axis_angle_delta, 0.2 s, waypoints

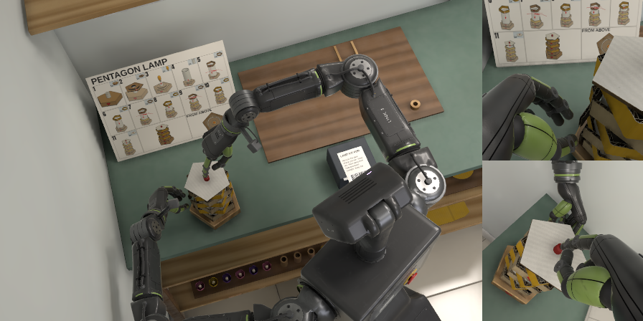R 505 1 226, -3 -10 -99, 40 91 -10, 0, tips 33 79 94, 30 111 122, 5 40 64, -10 38 59, -22 38 55. L 559 141 102, -18 -55 -82, -95 30 0, 17, tips 15 -31 124, 23 -63 125, 6 -63 125, -10 -40 66, -21 -39 59. Base. Camera -182 429 1740, 38 -27 -88, -71 -70 -9

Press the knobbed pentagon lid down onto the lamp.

right position: 0.0 0.0 -0.1; rotation: -0.95 0.29 0.07 0.4; index: 0.0 -0.1 0.0; middle: 0.0 0.0 0.0; ring: 0.0 -0.1 0.0; little: 0.1 0.0 0.0
left position: 0.0 -0.1 0.0; gripper: 1.7; thumb: 0.0 0.0 0.0; middle: 0.0 0.0 0.0; ring: 0.0 0.0 0.0; little: 0.0 0.0 0.0
base: 0.0 0.0 0.0
